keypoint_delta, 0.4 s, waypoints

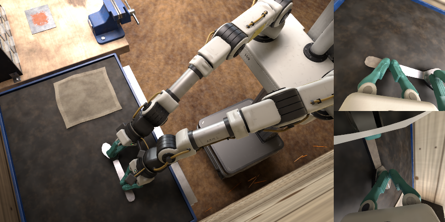R -150 782 230, -71 53 -47, -44 -85 -30, 0. L -101 791 135, -65 66 -37, -50 0 87, 0. Camera 813, 3 90 44, 100 -3 0

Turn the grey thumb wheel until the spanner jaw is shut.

R498495503500500500500500500 L499506499501502500501502500
